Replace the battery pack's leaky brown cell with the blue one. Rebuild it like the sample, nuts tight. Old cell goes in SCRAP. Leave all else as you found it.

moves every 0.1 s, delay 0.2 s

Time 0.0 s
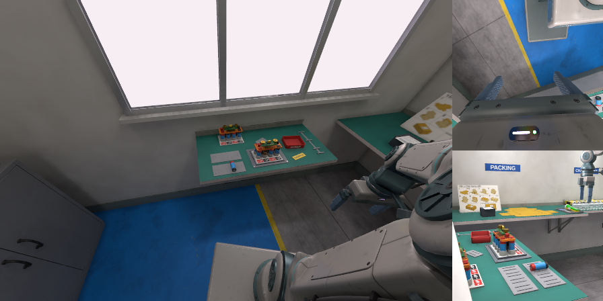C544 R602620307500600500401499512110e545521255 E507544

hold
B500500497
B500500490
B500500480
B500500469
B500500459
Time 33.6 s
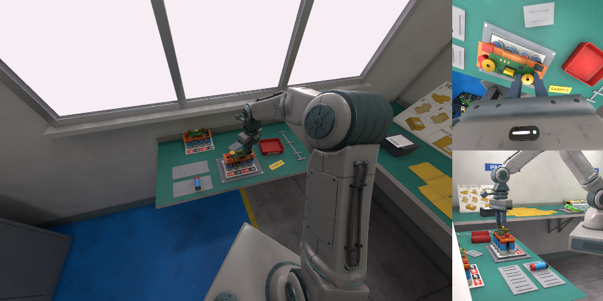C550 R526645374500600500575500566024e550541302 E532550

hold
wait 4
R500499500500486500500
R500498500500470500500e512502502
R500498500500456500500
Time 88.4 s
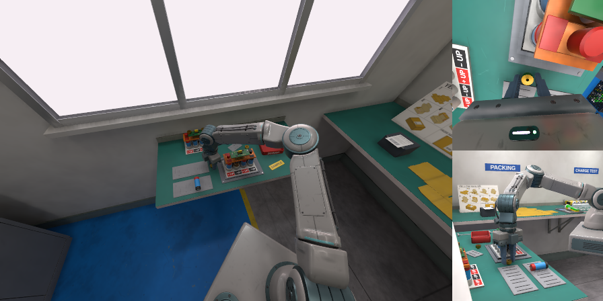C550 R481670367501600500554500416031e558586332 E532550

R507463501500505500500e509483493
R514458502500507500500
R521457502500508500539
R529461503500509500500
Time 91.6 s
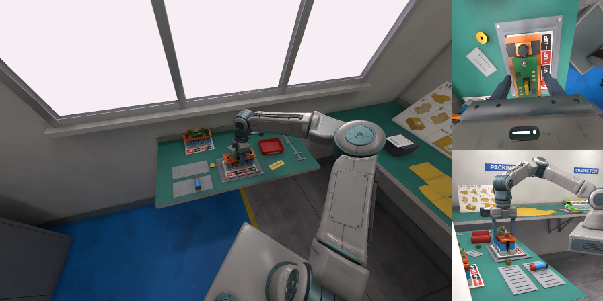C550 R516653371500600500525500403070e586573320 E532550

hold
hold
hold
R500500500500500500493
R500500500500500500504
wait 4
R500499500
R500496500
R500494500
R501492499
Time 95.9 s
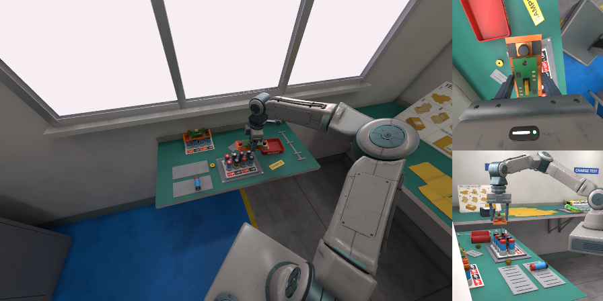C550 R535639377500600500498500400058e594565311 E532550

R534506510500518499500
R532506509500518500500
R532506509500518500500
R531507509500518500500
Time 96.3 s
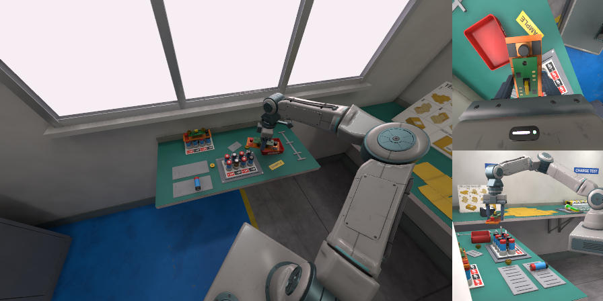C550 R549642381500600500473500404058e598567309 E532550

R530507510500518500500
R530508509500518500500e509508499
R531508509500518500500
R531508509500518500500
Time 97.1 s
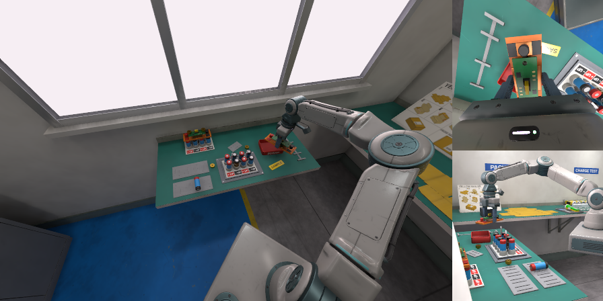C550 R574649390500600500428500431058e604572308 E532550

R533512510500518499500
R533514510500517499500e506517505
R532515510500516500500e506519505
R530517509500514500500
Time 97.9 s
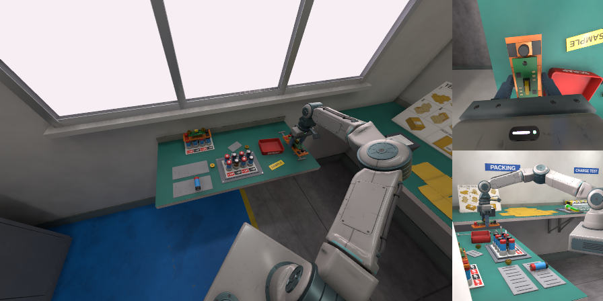C550 R600662398500600500405500470058e607585312 E532550

R501512501
R499506500
R500502499
hold
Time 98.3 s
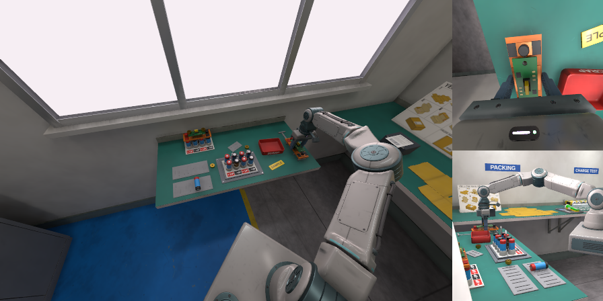C550 R602668399500600500403500475058e607588314 E532550

hold
R500500499
R501502499
R501503499
R500504499
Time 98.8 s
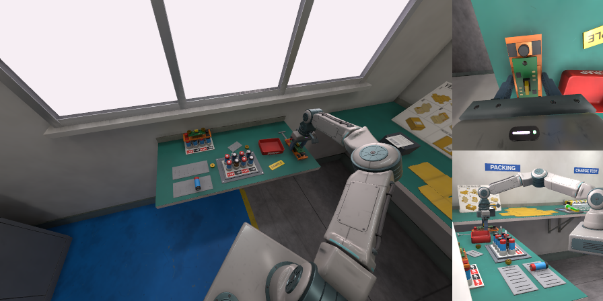C550 R602669399501600500403500475058e607588314 E532550

R500505500
R500499500
hold
hold
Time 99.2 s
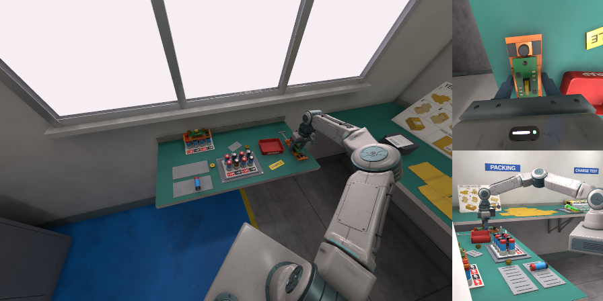C550 R602670399501600500403501475058e607589314 E532550

hold
hold
hold
R500499500500500500512
hold
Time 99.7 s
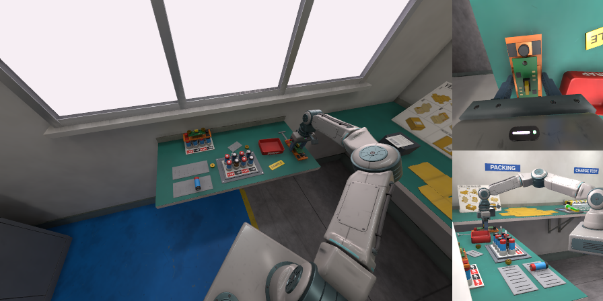C550 R602670399501600500403500475058e607589314 E532550

hold
hold
R500491500
R500481500
R500474499
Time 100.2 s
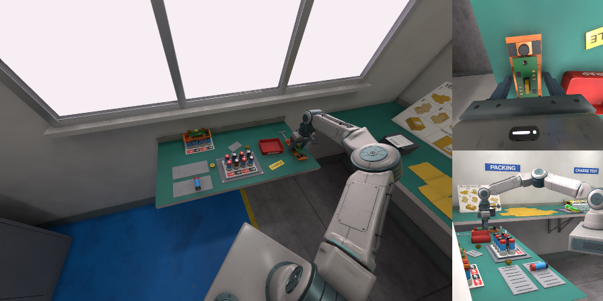C550 R602670399500600500403500475070e607588313 E532550

R498473498
R490471494
R480470489
R468473481e500472485
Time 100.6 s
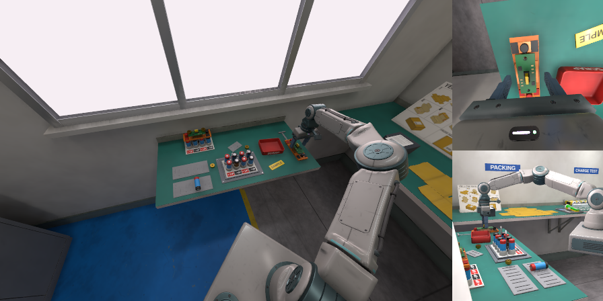C550 R601659398501600500403500475070e606581311 E532550

R460479477500500500460
R456486475502498499500
R454490475505496498500
R455493475508494496500
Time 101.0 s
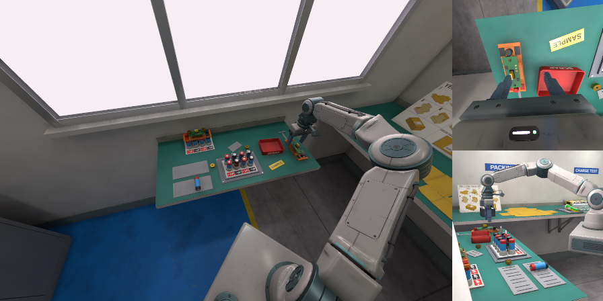C550 R588649390501600500403501474040e604568305 E532550

R455494476510493495500e488467481
R453495477512494497500
R453496477513496499500
R454497478515498502500
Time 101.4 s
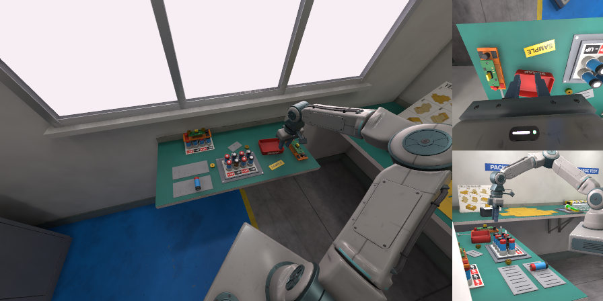C550 R569647380507599513406511467030e600554297 E532550

R455498480517500505500e478471480
R458499482517501507500e476473481
R461500483516502509500
R464500485514502509500
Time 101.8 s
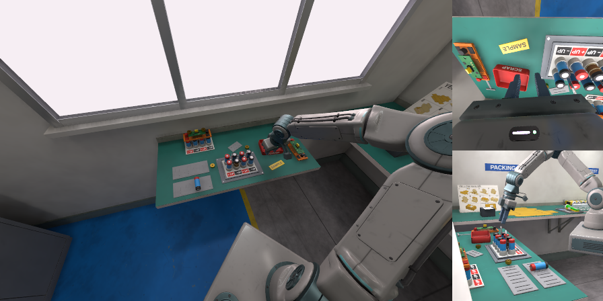C550 R551646371503593536406515468030e590541289 E532550

R468500485512502509500e476485491
R467502484511501510500e502500499
R463503483512501511500e524516510
R458503484512501510500
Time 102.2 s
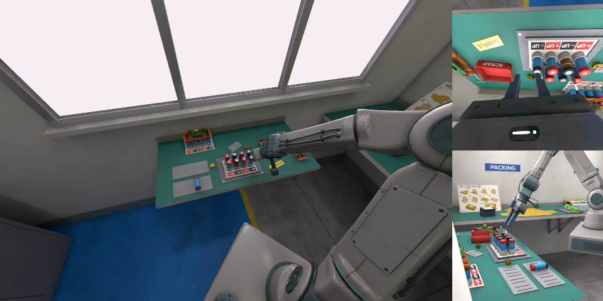C550 R537646365493584554404510473030e582535285 E532550

R456503486511501508500
R463506491508500506500
R476510499505500503500
R488510503
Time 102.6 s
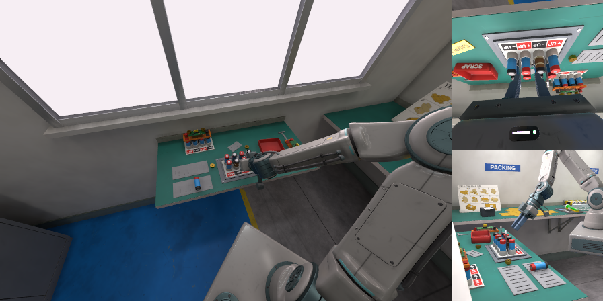C550 R519648358483573566403501474030e589546296 E532550

R495505503
R499501501
hold
hold
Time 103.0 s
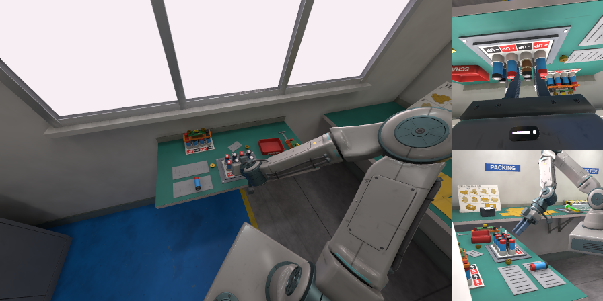C550 R514651359482571568403500474030e589550301 E532550

hold
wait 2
R500506506
R500511512
R499514514
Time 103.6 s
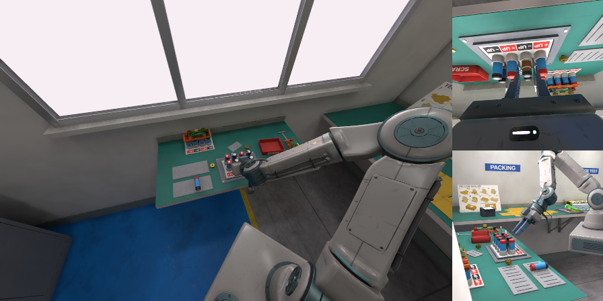C550 R514651359482571568403500474030e589551302 E532550

R499511511
R498510509
R498508509
R499505505
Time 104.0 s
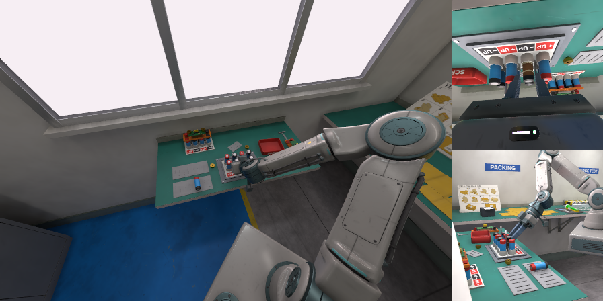C550 R514656364482571568403500474030e589557307 E532550

hold
R500500500
R500500500500500500485
hold
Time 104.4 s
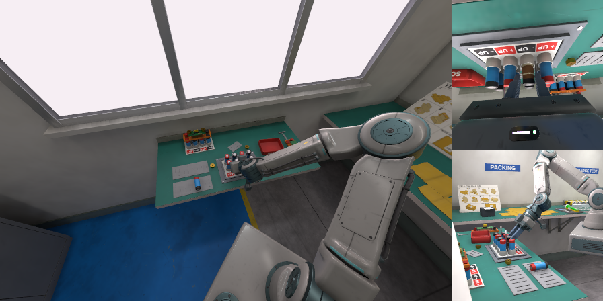C550 R514658366482571568403500474030e589559309 E532550

hold
hold
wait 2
R500499500500494501500
R500497500500490501500
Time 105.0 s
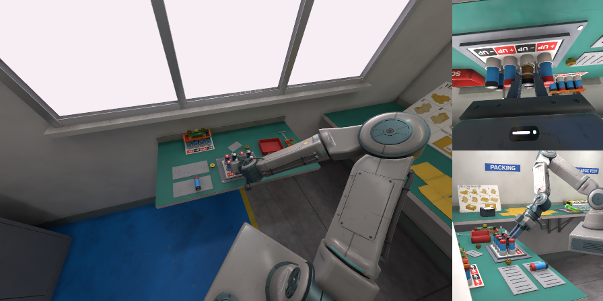C550 R513658366482571568403500474024e589559308 E532550

R501496500500497500500
R500495500500508499500
R500495500501514499500e481494506
R500495500501514500500
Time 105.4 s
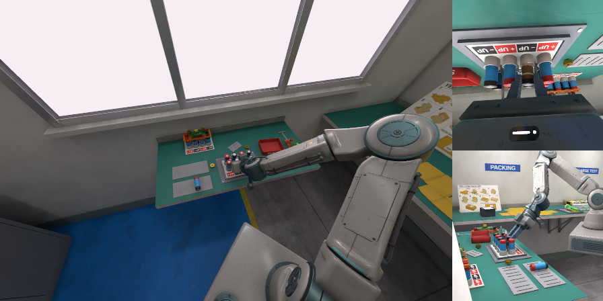C550 R514657366480571567404500472024e590558307 E532550

R501495500501504501500
R500495500500492501500
R501494499501485500500
R501494499501486500500
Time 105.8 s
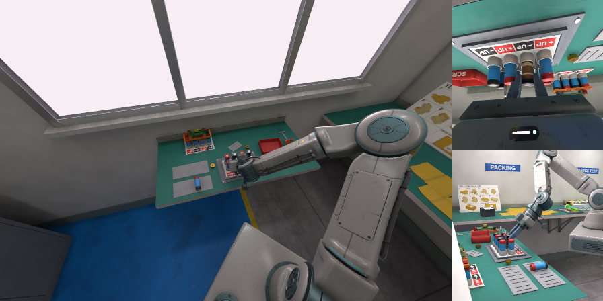C550 R514656366484571568403500478024e588557307 E532550

R500495499501497500500
R500494499500508500500
R500495499500514499500
R500495499500514500500
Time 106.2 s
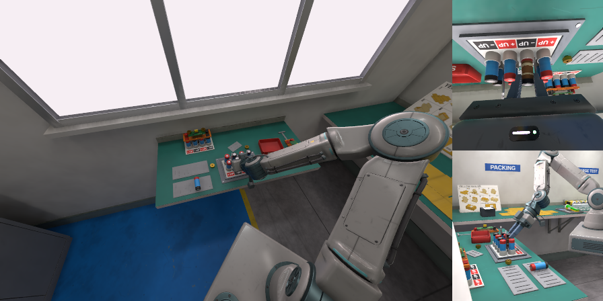C550 R513655366480571568404500472024e589555305 E532550

R501496499501504500500
R501497499501493500500
R501498499500491500500
hold
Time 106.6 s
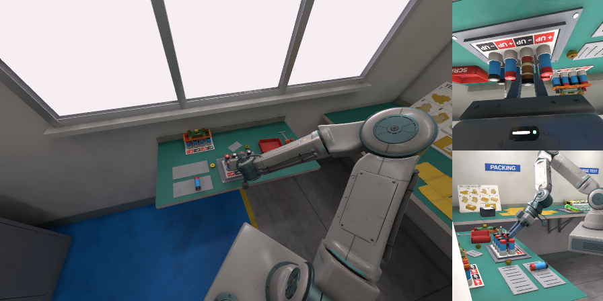C550 R514653366485571569402501478024e587554306 E532550

hold
hold
R500498500
R500495500
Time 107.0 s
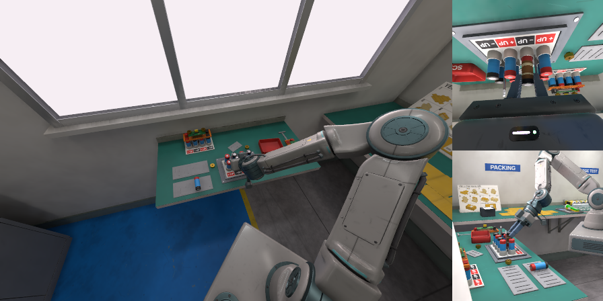C550 R514653365482571568403501474024e588554305 E532550

R500491500
R500489500
hold
R500497500
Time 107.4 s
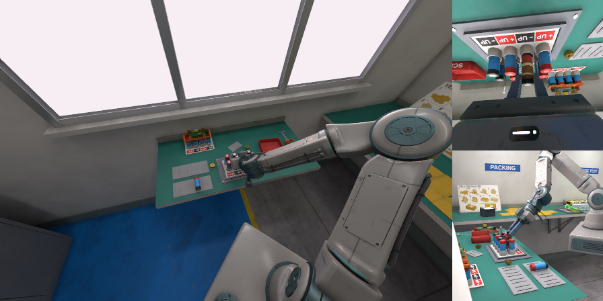C550 R513650366482571568403500474024e587551302 E532550

R500500500
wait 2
R500490500500500501500
R500480500500500500500
R502474500501499495500e483472476
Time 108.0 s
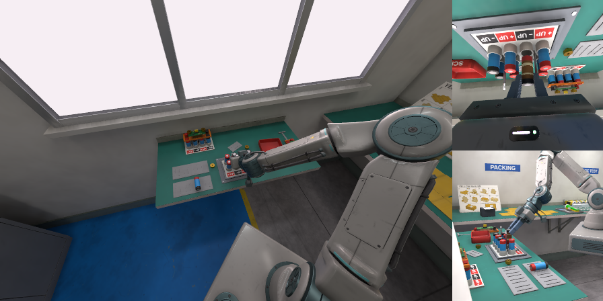C550 R513649365482571568403500474024e587550301 E532550

R503474502502497489500e473468474
R506473505503495481500
R511472508504493474500
R518474513502493470500
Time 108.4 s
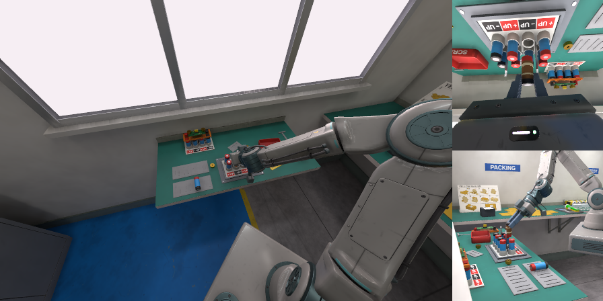C550 R514639366487571569405511472024e577537291 E532550

R525479518498493469500
R530487522494494469500e488500505
R532494523491494469500e496508517
R533501523487494470500e500514525
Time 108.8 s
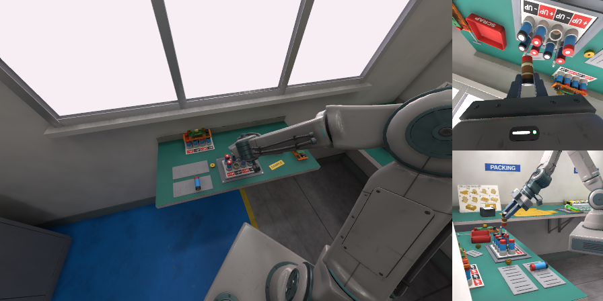C550 R523629372511571569421548463024e566532286 E532550

R532504522484493472500e500518528
R531508521481493474500e501522530
R531511521479493476500
R530514520478492478500
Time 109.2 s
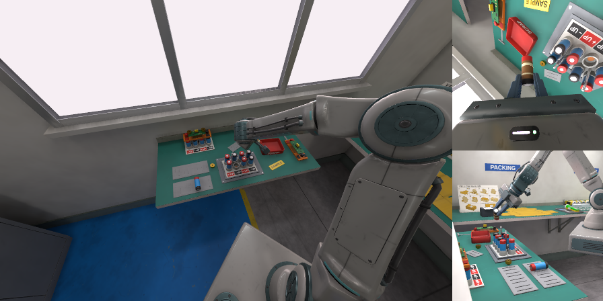C550 R535629382536574557449566445024e566539297 E532550

R530516520476491480500
R529518519475490482500
R528521520474489484500
R528524519473488485500e499539532
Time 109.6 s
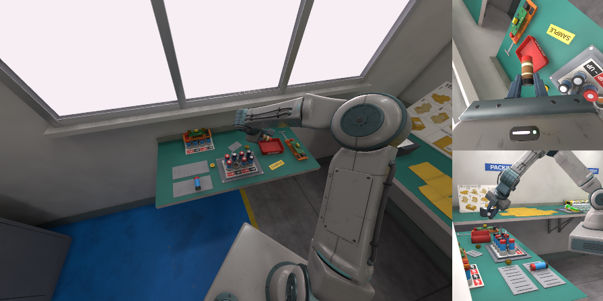C550 R548635390554576536476555420024e566551311 E532550

R527527519473487486500
R524532517475487488500
R519534513477487490500
R512530508483490493500
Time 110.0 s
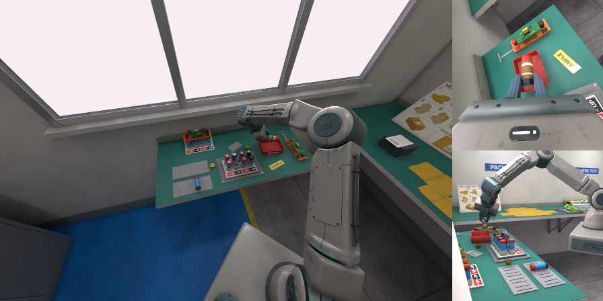C550 R559646398565574517499523403024e564567323 E532550

R506524503489493496500
R502513501
hold
R500499500500500500500
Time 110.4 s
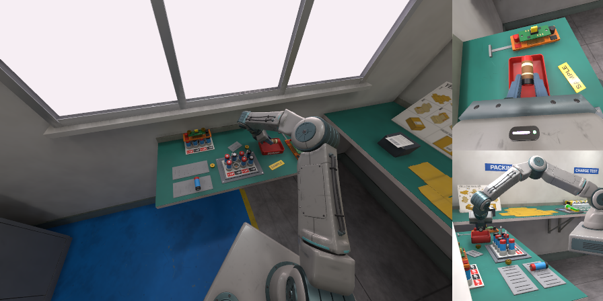C550 R563657401570571509513500401024e562577328 E532550

hold
hold
hold
hold
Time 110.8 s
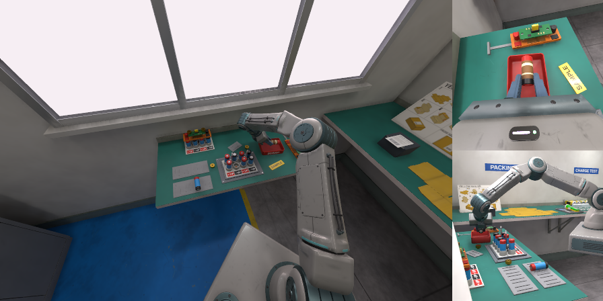C550 R563658401570571509513500401024e562577328 E532550

R501507501500498499500
R502513502500497498500
R502517502e501511504
R500516501e502512504
R500516499
